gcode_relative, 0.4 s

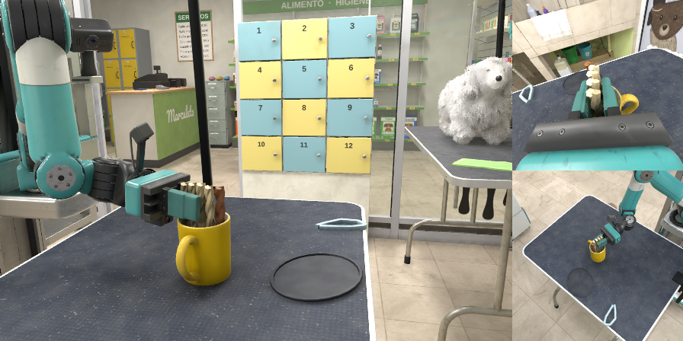R 676 -332 119, 96 -26 -11, -26 -96 0, 18. Camera 897 -882 308, -22 95 -23, 97 22 -2

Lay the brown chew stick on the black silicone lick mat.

G91 G1 X0.0 Y0.0 Z0.0 A0.0 B0.0 C0.0 S0.4
